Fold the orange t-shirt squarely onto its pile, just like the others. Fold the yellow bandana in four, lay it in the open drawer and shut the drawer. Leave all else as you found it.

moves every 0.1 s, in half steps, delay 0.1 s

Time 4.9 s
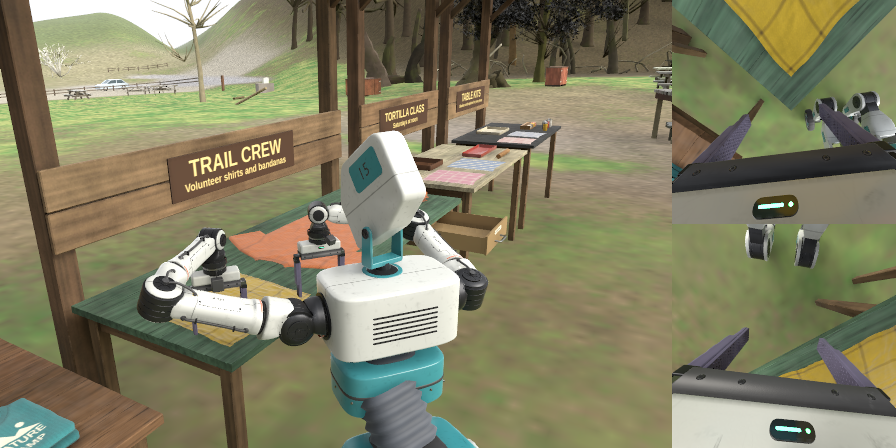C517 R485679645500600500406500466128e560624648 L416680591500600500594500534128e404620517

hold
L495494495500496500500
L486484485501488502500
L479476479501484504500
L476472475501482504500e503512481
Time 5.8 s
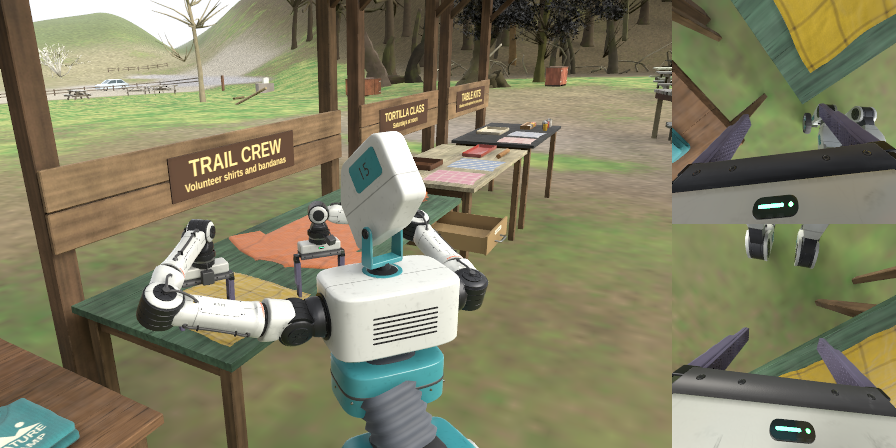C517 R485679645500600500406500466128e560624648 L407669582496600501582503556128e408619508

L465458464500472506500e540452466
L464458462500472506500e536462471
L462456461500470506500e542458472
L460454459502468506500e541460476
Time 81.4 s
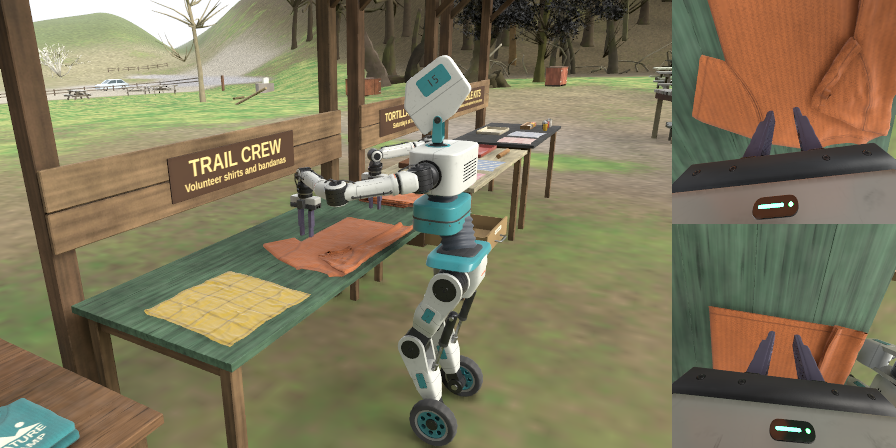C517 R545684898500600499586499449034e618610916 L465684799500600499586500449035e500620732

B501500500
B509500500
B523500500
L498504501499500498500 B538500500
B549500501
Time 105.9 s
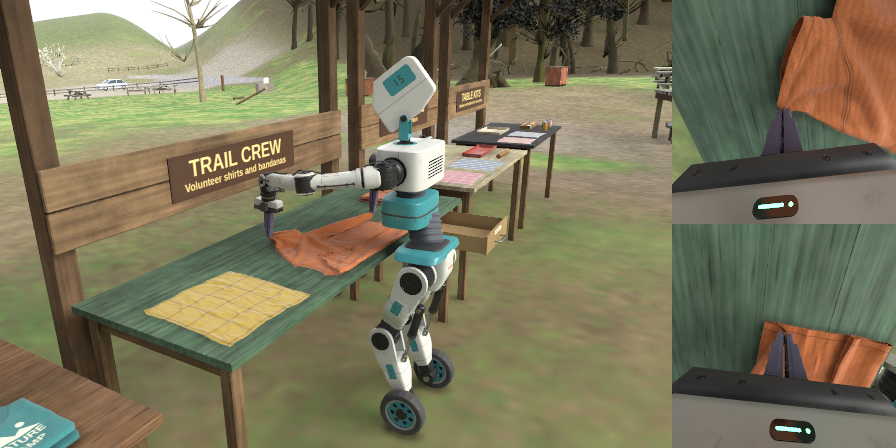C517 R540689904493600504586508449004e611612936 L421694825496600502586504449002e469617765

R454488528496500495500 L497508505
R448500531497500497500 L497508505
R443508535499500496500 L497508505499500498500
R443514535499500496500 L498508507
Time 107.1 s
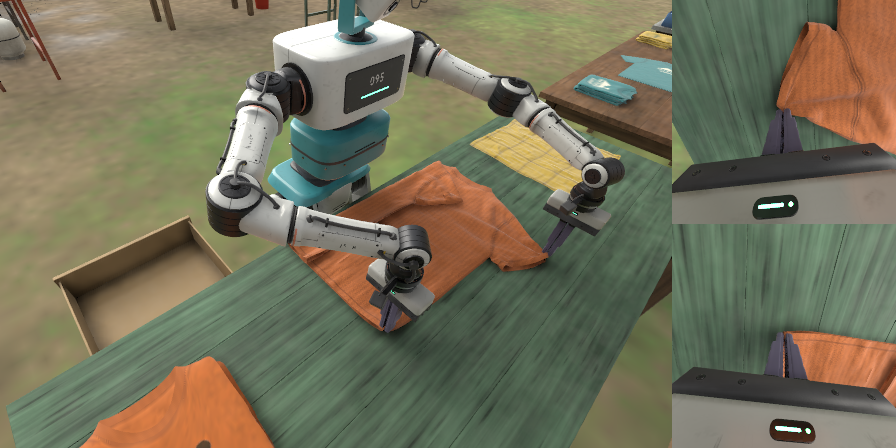C546 R538683346499600501433499574004e465600354 L656684405501600500433501574002e620604471

R504526495e507506500 L502514496500500500510
R501516497 L501508497
L502502499
hold
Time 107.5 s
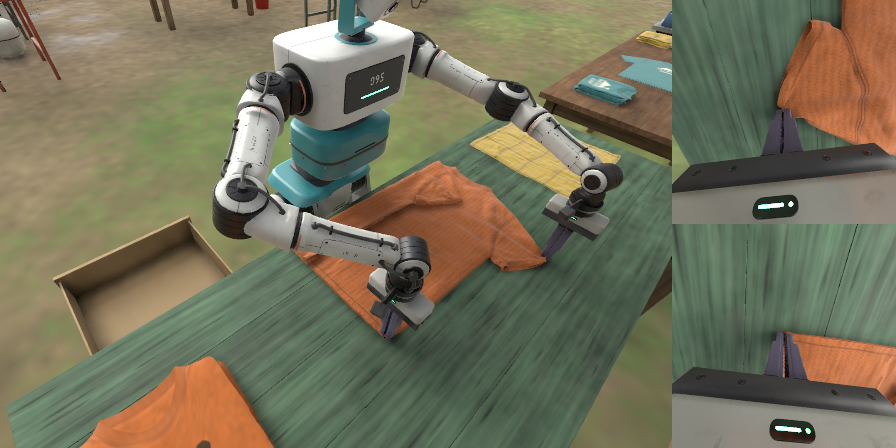C546 R538687345500600500433500574004e466601354 L656686405500600500433500574008e619605469

hold
hold
L500500500500500500512
hold
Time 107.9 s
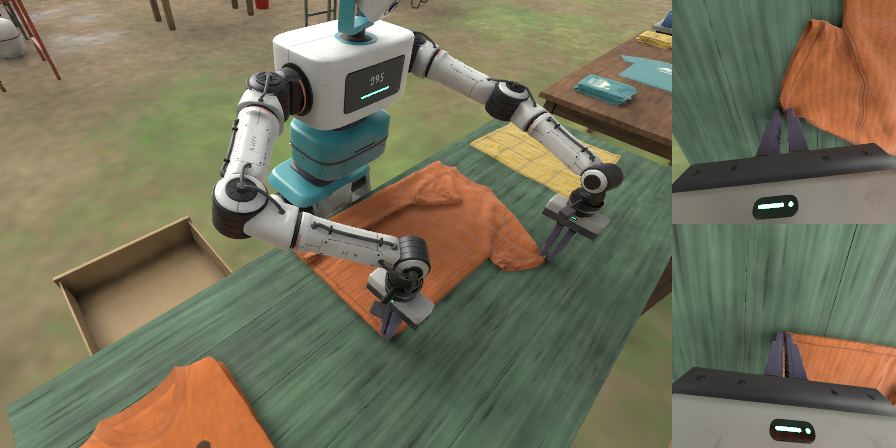C546 R538687345500600500433500574004e466601354 L656686405500600500433501574024e619605469

L500500500500500500512
hold
L500498500
L498488501
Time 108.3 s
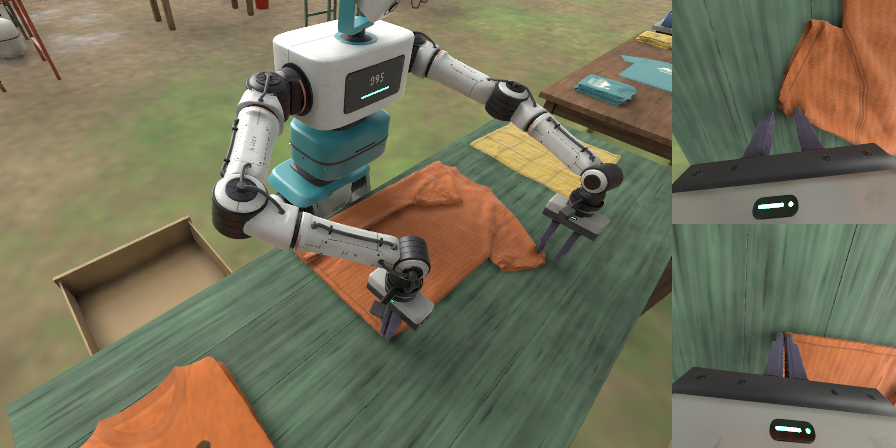C546 R538687345500600500433500574004e466601354 L656686405500600500433501574036e619605469

L498478504
L495470508
L493466507
L494468506
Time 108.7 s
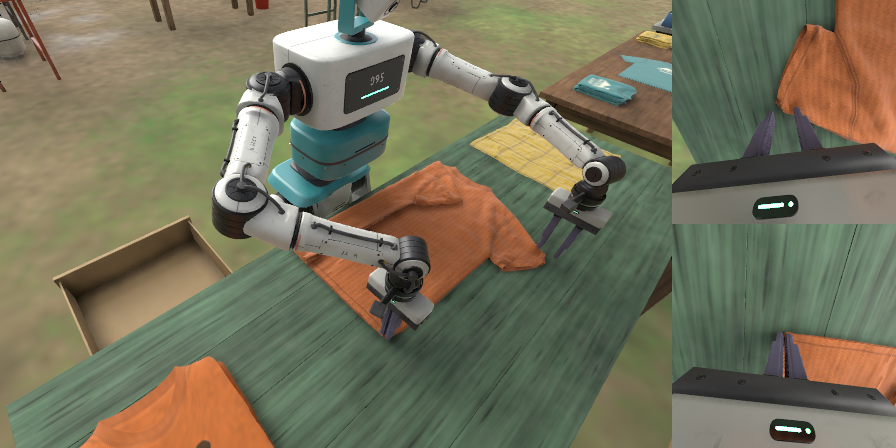C546 R538687345500600500433500574004e466601354 L655680406501600499433501574036e622602473

L496474505
L497484502
hold
hold
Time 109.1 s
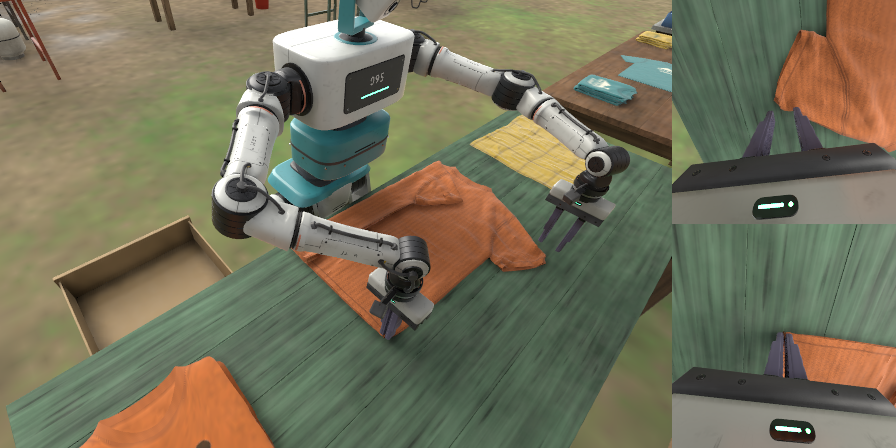C546 R538687345500600500433500574004e466601354 L654676406501600499433501574036e624601475

hold
L492510503500502500503
L484520505501502502505e504502509
L478526507501502502500
L477526508500504500503
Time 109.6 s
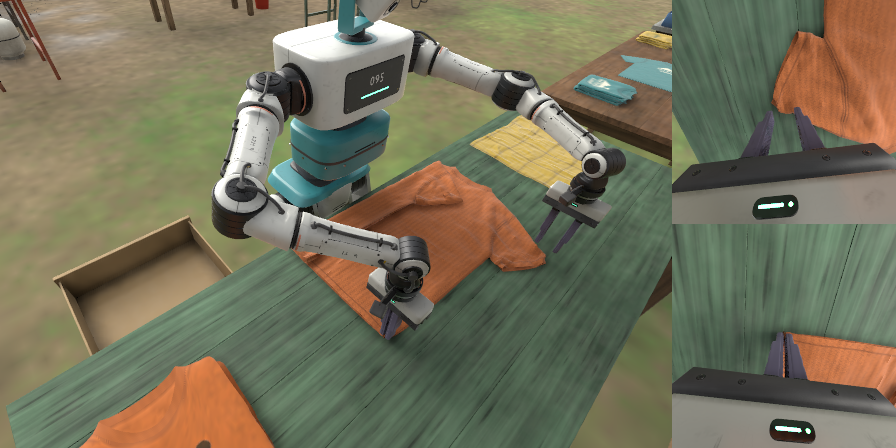C546 R538687345500600500433500574004e466601354 L652679407500600500434500575041e624601477

L477526508
L483520506500502500500
L489516502
L496516500
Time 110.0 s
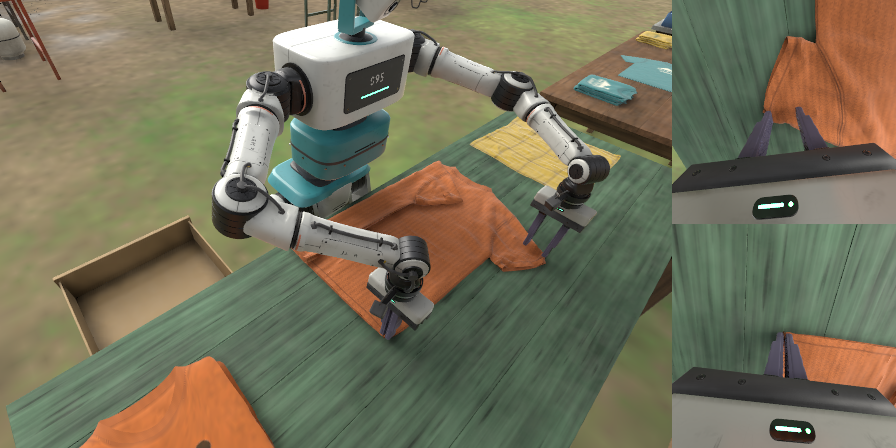C546 R538687345500600500433500574004e466601354 L648684409500600500435500576044e625604479

L500516500
L500516500
L499516498
L500514500
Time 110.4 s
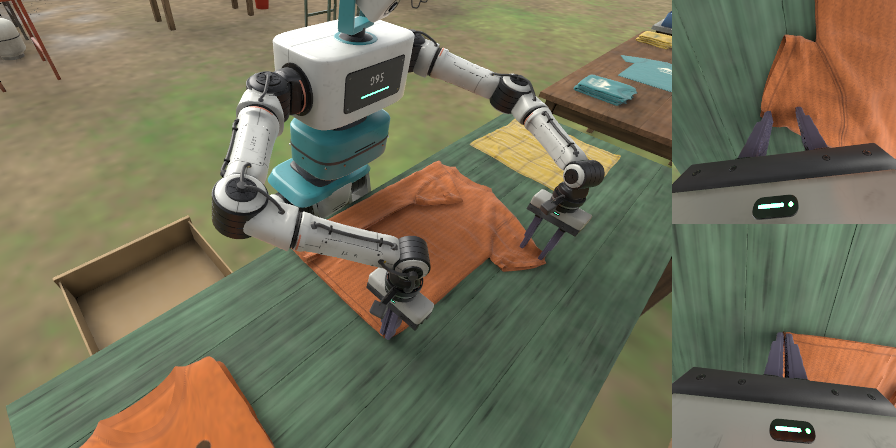C546 R538687345500600500433500574004e466601354 L647687409500600500435500576044e625605479

hold
hold
hold
L501506502501500502493
L499506503
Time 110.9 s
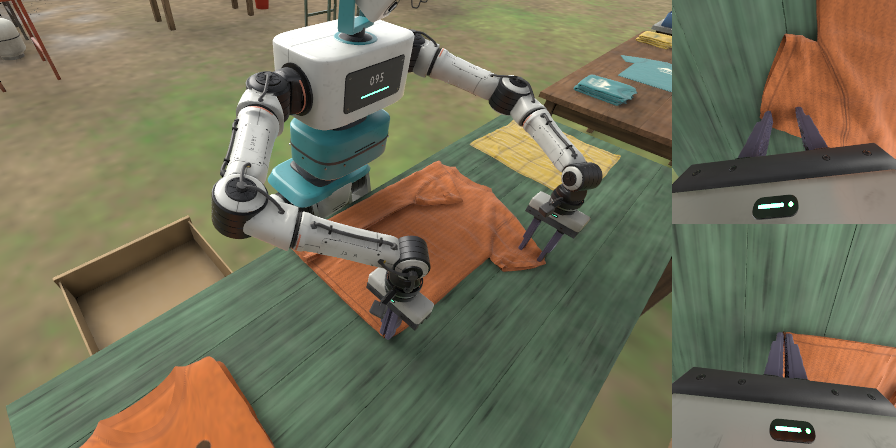C546 R538687345500600500433500574004e466601354 L647688409500600500435500576044e625606479

L496506505500500500490
L494506506500500500494
L495506508503500501490
L497508507503500501495
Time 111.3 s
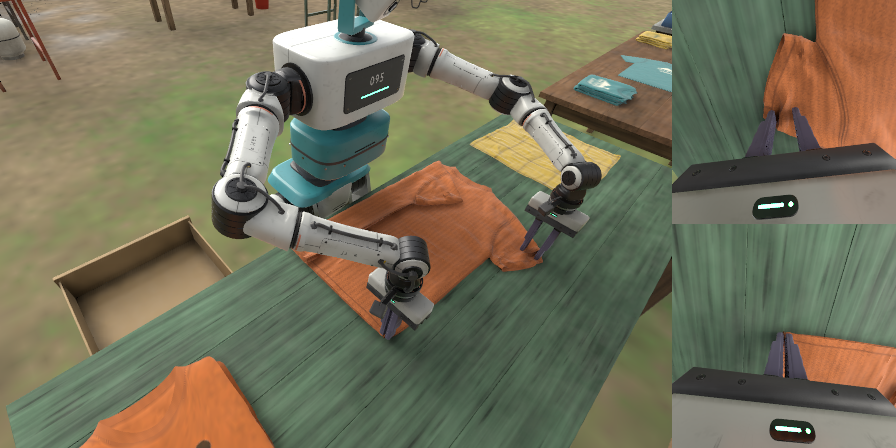C546 R538687345500600500433500574004e466601354 L647688409500600500435500576024e625606480

L497508507500500500497
L495508508
L494508509503500501490
L495508508
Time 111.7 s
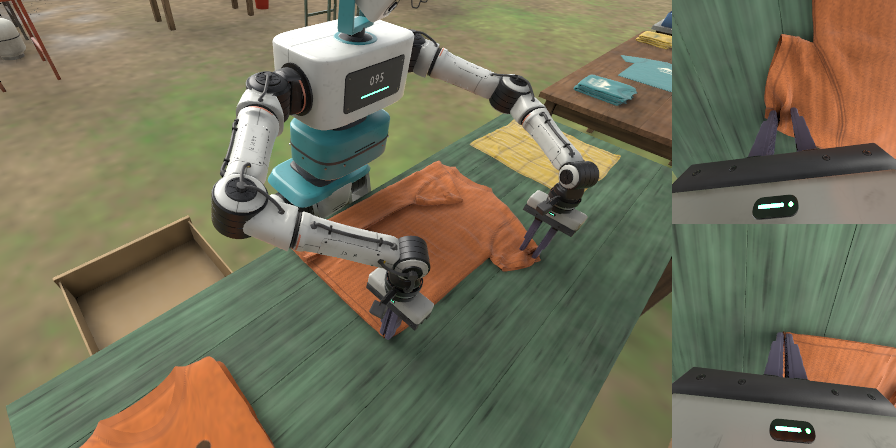C546 R538687345500600500433500574004e466601354 L646688410500600499435501576015e626606481

L495508508501500502495
L495508508
L495508508503500501496
L495508508
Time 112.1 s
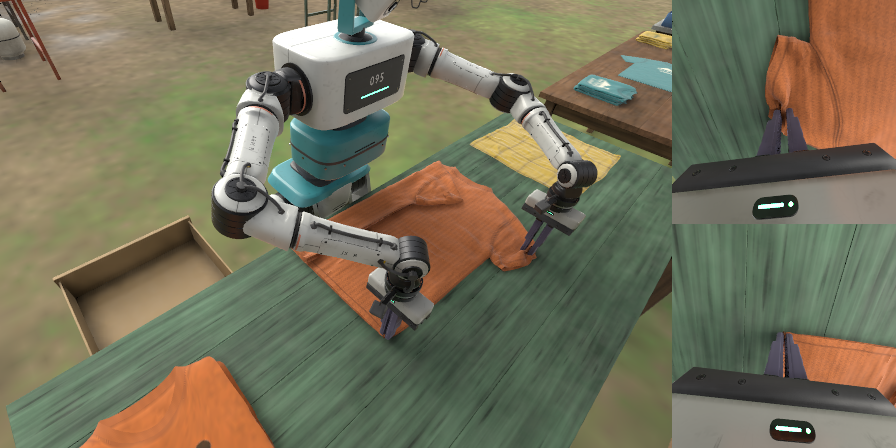C546 R538687345500600500433500574004e466601354 L645688411500600499435500576004e626606482

L495508508
L495508508
L495510508
hold
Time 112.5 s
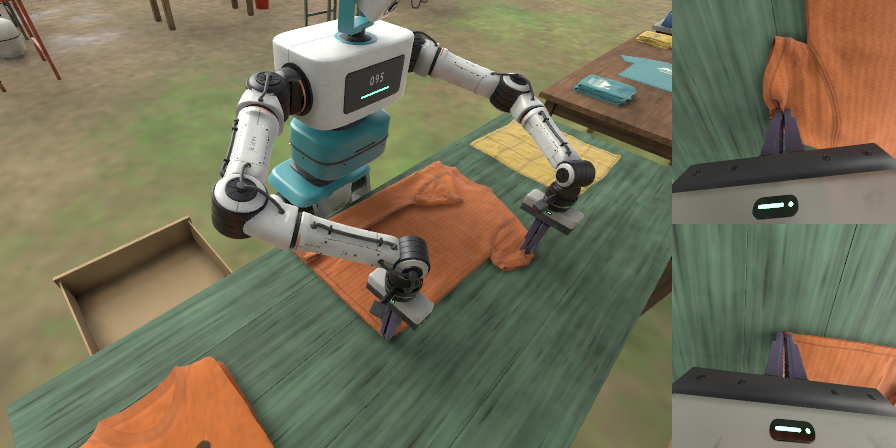C546 R538687345500600500433500574004e466601354 L645688411500600500435500576004e627606483

hold
hold
hold
L499508506
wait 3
L500508504500500500500
L500506504
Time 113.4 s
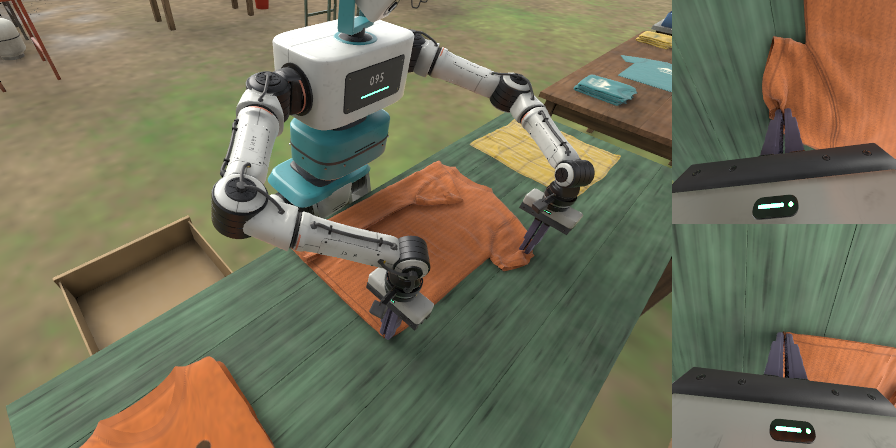C546 R538687345500600500433500574004e466601354 L644688412500600499435500576004e627606484

R500494500 L499490506
R500486500 L497472507
R499480503 L494458506
R496478505 L494452509
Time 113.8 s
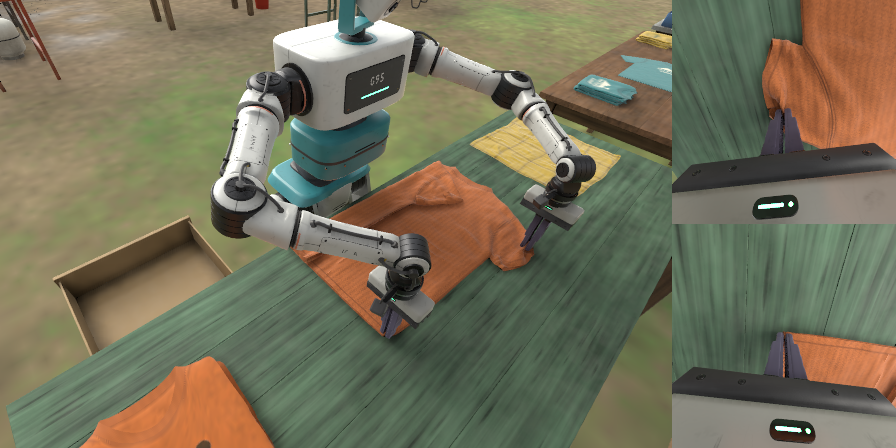C546 R538684345500600500433500574004e465600354 L644683413500600500435500576004e628603486

R494478506499500498500 L491450513501500502500
R494478509 L488448518
R490478511499500498500 L482446521
R488478515 L477448527e512470526
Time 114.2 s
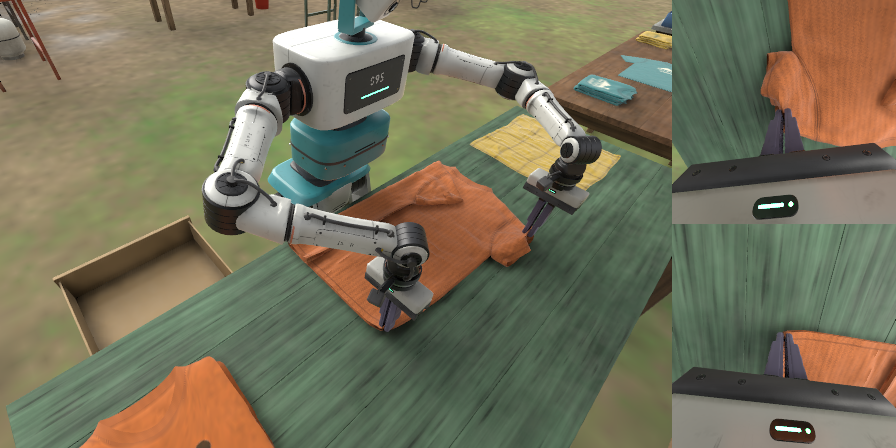C546 R536679347501600499433501574004e462598354 L641671416500600500435500576004e631598491

R486480519499502498500 L472450535501502502500
R484480520 L470452538
R481482522497500499500 L464456544504500502500
R479482526496500498500 L459458548
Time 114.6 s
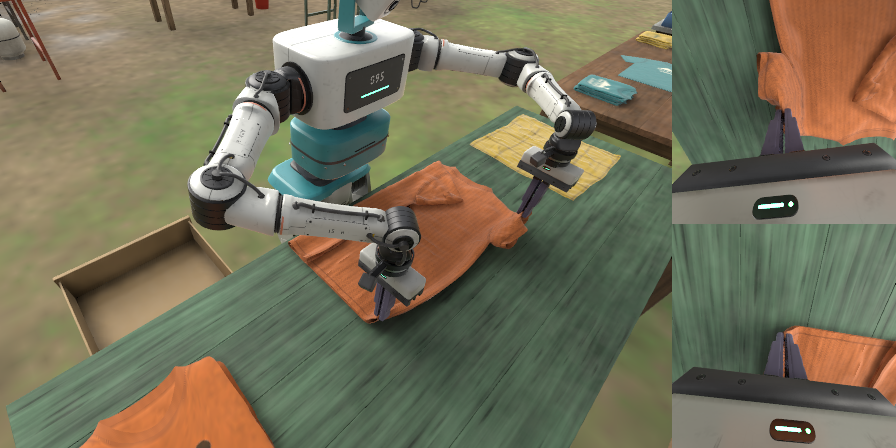C546 R533674351502600498434503575004e457596355 L634661425499600501436499577004e633593500

R475484528498502497500 L458464553
R476488530498502497500 L456470557502500503500
R476492532496500498500 L453478559
R473494532496500498500 L451486560502502503500e501490549
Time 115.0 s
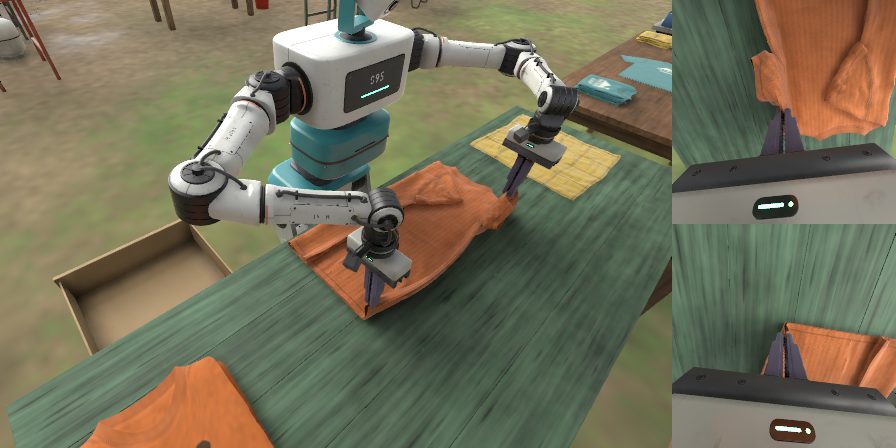C546 R527672358505600495434507575004e450595356 L624654437498600502436498577004e634591511

R473496532498502497500 L449494561
R473500532498502497500 L451500560504500502500
R475504531 L453506559
R475508531499500498500 L454514558502500503500
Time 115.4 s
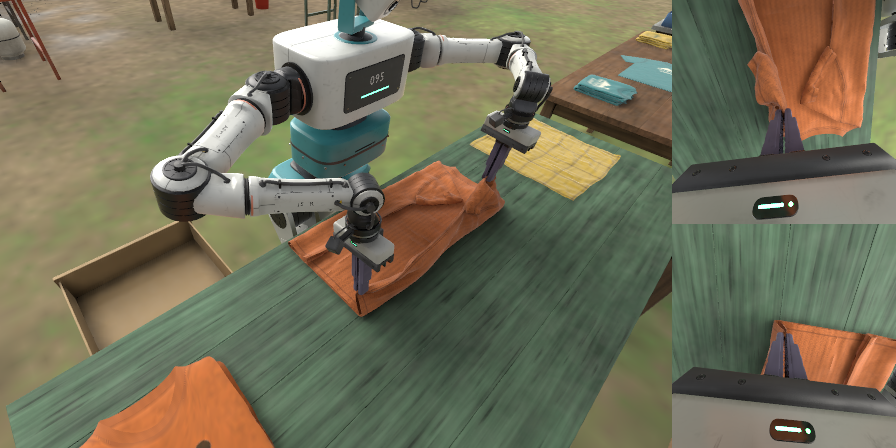C546 R521671365507599493435510575004e443595358 L613653451498600503436496577004e634591522

R476512530496500498500 L456522554502502503500
R479514526496500498500 L459528550504502502500
R481514522499502498500 L464532544
R482516521499502498500 L468536539502500503500
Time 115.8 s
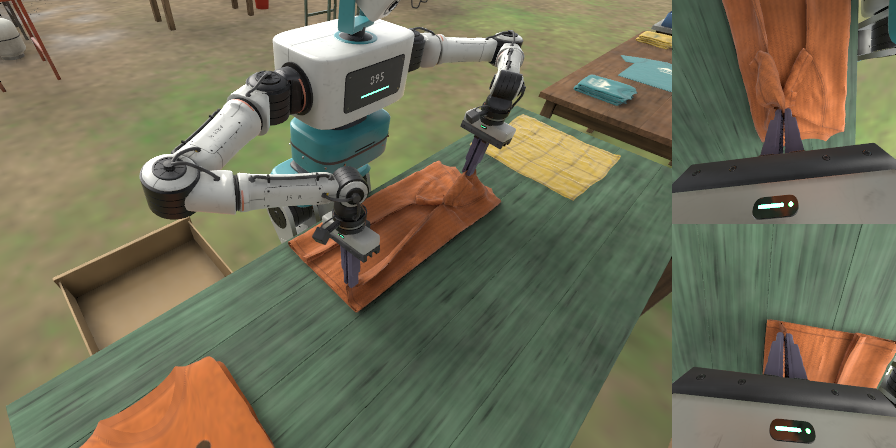C546 R517674371509599490436513576004e438596360 L604659462497600504437495578004e633593530

R484518520 L472538535
R486518516499500498500 L476540530
R489520512499500498500 L480542525e495506515
R492518510 L486542519
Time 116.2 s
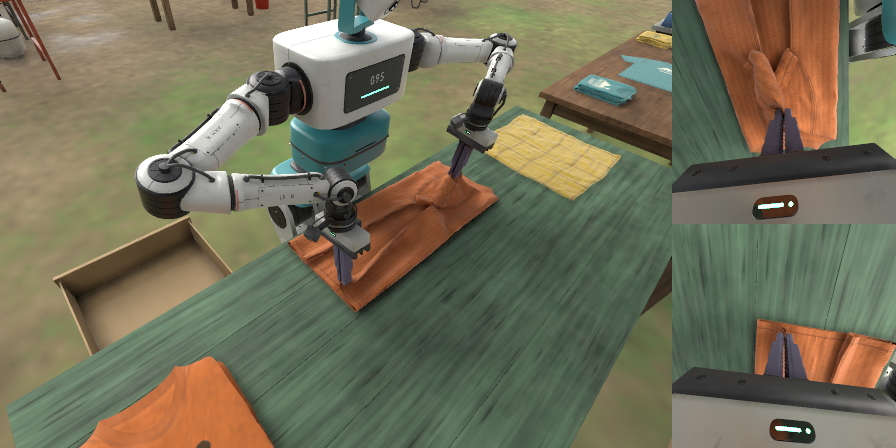C546 R513678374510599489436515576004e436598361 L599668469495600505437493577004e631596535

R495518508 L490540514
R496518505499500498500 L492538510
R498516504 L496536505
R498514501 L497532502
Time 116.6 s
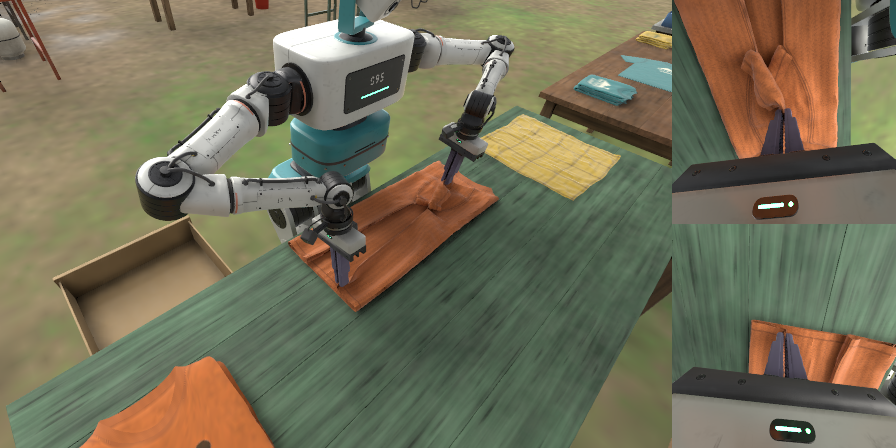C546 R513682376511599488437516576004e435599362 L597677471495600505437493577004e631599536

R500510500e505494497 L498518501
Re503494498
L502500499
R498500501
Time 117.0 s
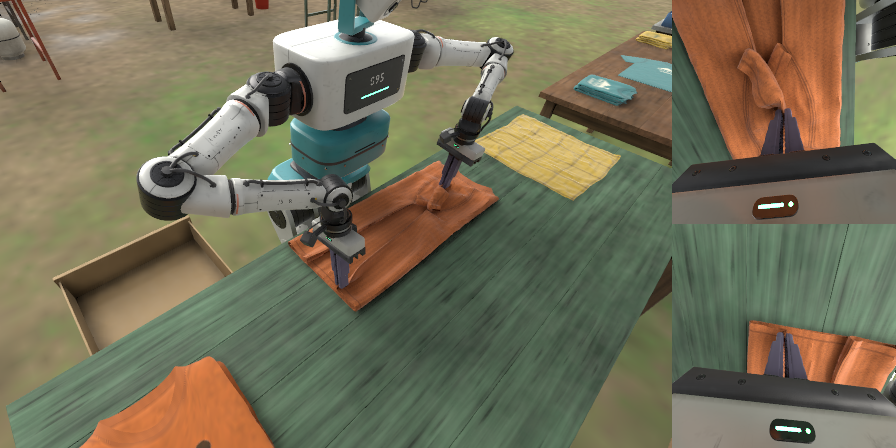C546 R513683376511599488437516576004e436599361 L597679471495600505437493578004e631600536

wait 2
R498500501501500502500 L498502501
R498502504 L498506501
R498504504501500502500 L498508501
R496504505 L499508503503500501500
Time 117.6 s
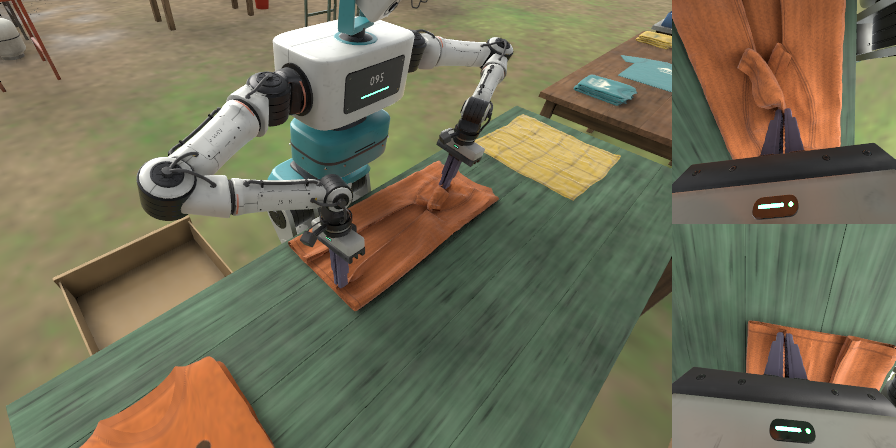C546 R512684376510599489436515576004e436599361 L597680471495600505437493577004e631600536

R495504503501500502500 L498508504
R495504503 L497508502
R496504505502500503500 L497506502
R496504505 L498504504
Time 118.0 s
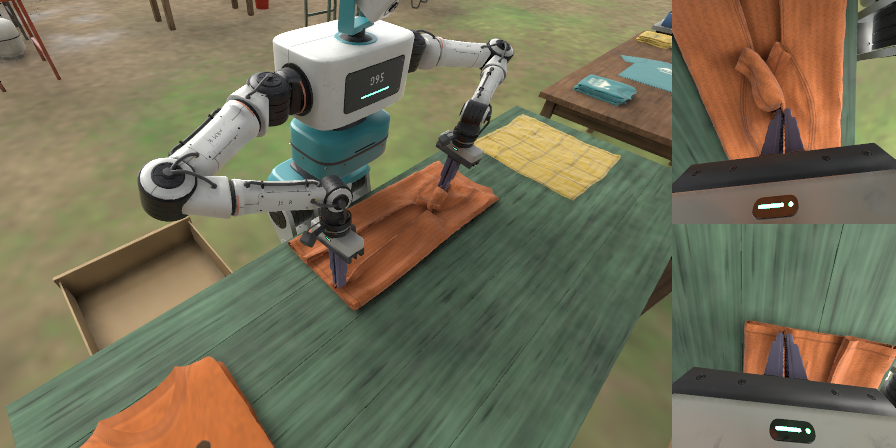C546 R511684377509599490436514576004e436599361 L596682472495600506437492577004e631601535

R498502504502500503500 L498504504
R496502505504500502505 L498502504501500502505
R496502505504500502500 L496502505504500502500
R493502504502502503512 L496500505504500502512
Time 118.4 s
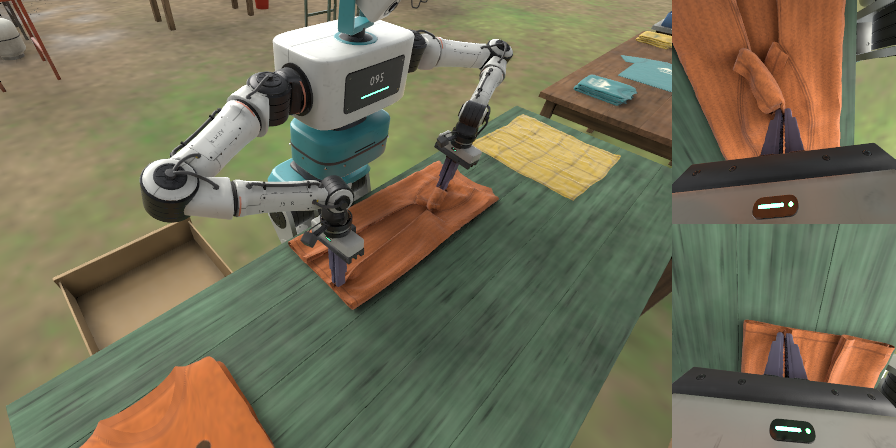C546 R510685378507599492436510576004e437599361 L596682473494600507437491577004e631601535

R493500507502500503500 L493500507502500503500
R494500509504500502517 L493500507502500503521
R494500509504500502500 L492500510504500502500
R494500506502500503505 L494502509504500502505
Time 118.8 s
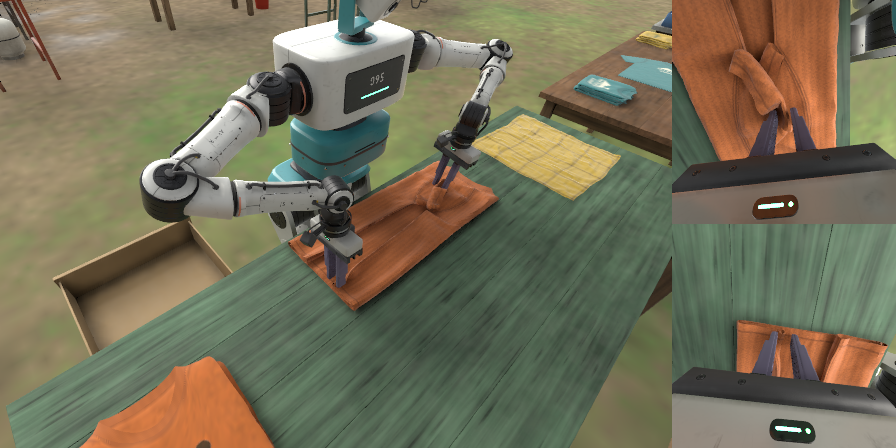C546 R509685380505600494436507577025e436599361 L594682474492599509437488577025e631601535

R494500506 L494502506502500503500
R496500505501500502500 L497500502
L496500500
R498502501 L496502500
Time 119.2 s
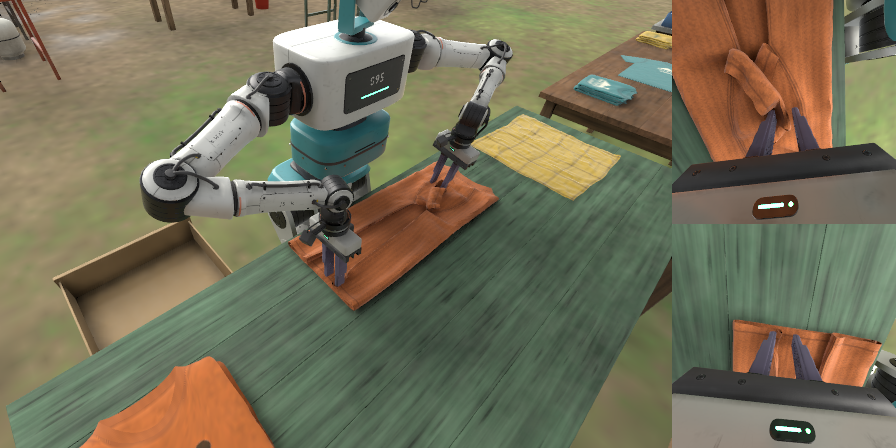C546 R508685381503600495436506577030e437599361 L593683475491599510438486577030e631601535

R498502504503500501500 L494502502504500502500
R494500506505500504500 L492502503505500504500
R490500511506500506500 L485500507505500504500
R488500518506500506500 L480500513506500506500
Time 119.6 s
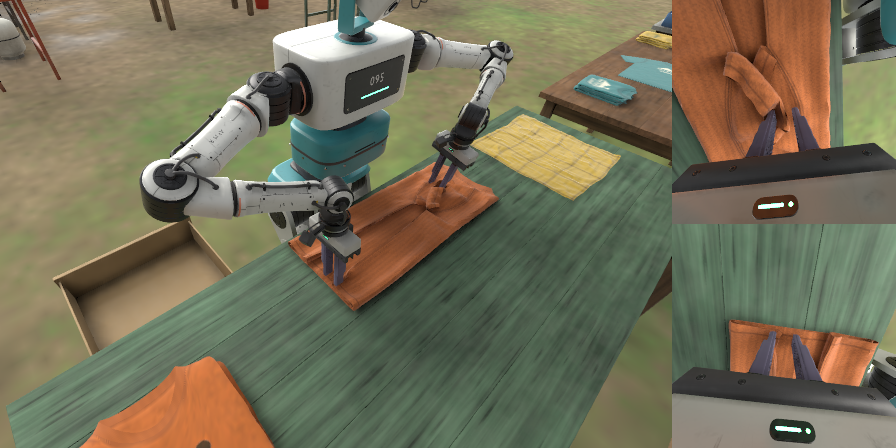C546 R507685382501600498436502577030e437599361 L592683476489599513438483576030e631602534

R482502521507500507500 L475502516507500507500
R482502524507500507500 L473502517507500507500
R484500523509500506500 L475500516509500506500
R484500520509500506500 L476500515509500506500
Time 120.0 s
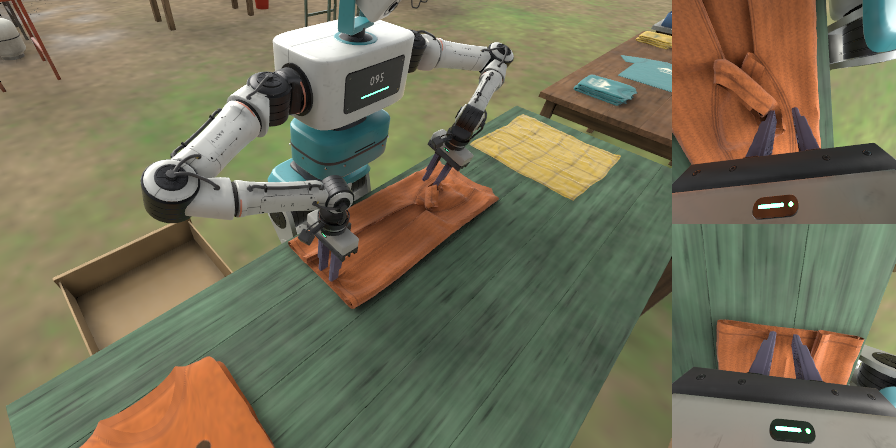C546 R503686387496600503436495577030e437600361 L586683479484597518439476575030e631603532

R486500516507500507500 L482502512507500507500
R491500513506500506500 L488500508506500506500
R497492507 L495492503505500504500
R500484500501500502500 L500482500
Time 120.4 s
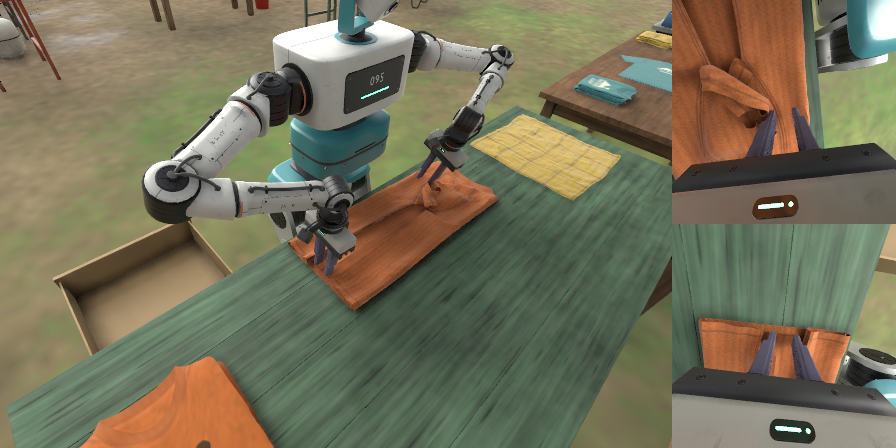C546 R501685390492599508436488576030e437600361 L583683482480595523440469574030e632604531

R501472497 L502472499
R501464497 L502464496
R502462499 L504460495e503480501
R503464498 L504462495497500499500e500480504
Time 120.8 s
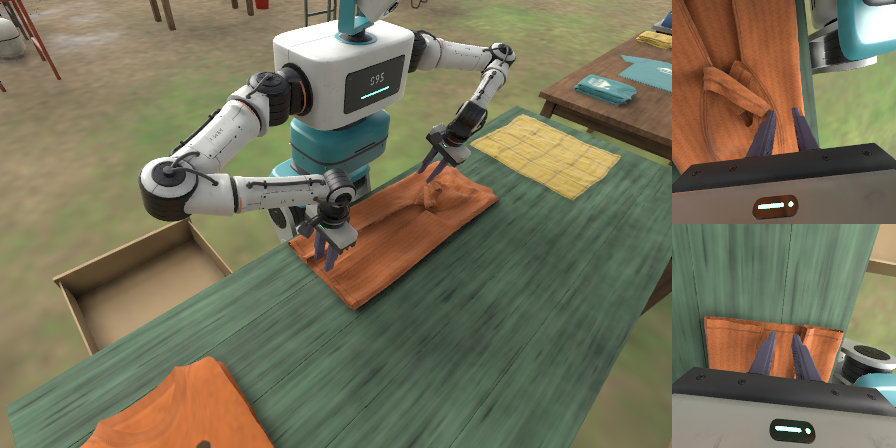C546 R501679390492599508436488576030e436597361 L583676481479595524440469574030e632601531

R507466496499500498500 L507468493495500496500e500480504
R509466492497500495500 L514470489493500493500
R516468487495500496500 L518470484493500493500
R521470484496500498500 L522472479493500493500
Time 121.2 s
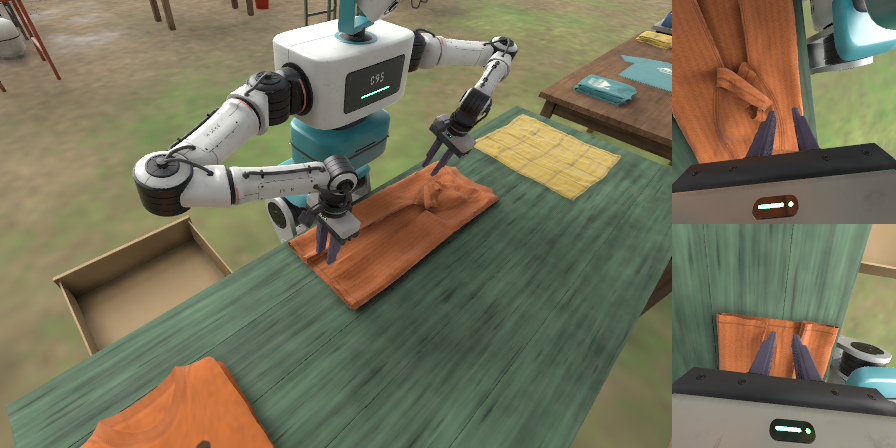C546 R503671388494600507436491576030e436595361 L585669479483597519439474575030e632597532

R526470481496500498500 L527474475493500493500
R529470479495500496500 L530474473491500494500
R531470478495500496500 L532474472492500495500
R533470477498500497500 L534474471494500494500
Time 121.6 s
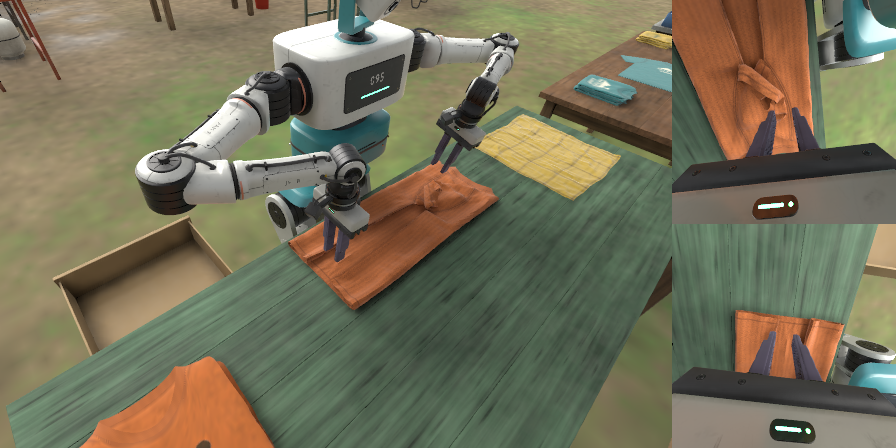C546 R509664384496600503436495577030e440593359 L591663474488598513438482576030e632594532

R534474476498500497500e523484492 L533478469494500494500e503494493
R534474476496500498500 L533480469494500494500e503490491
R533474477496500498500 L534480471494500494500
R529478479498500497500 L530482473494500494500
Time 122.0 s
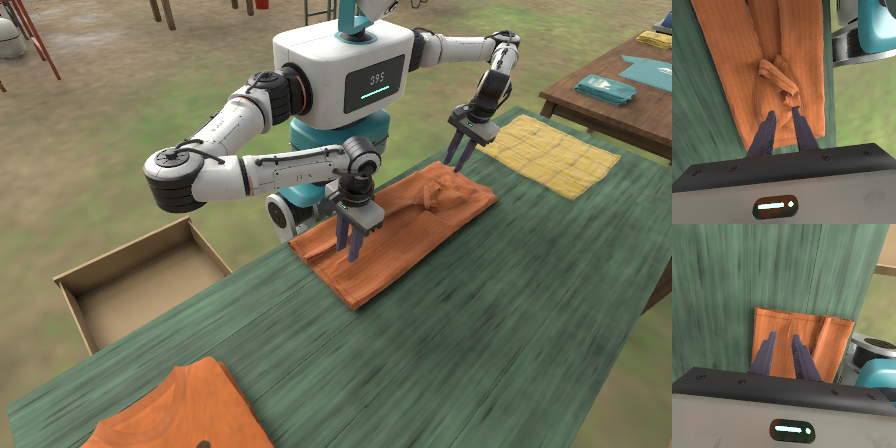C546 R516658379498600501436498577030e446590357 L599658467492599509437488577030e633592530

R517488486498500497500 L516488485
L504496495
R500500500
hold
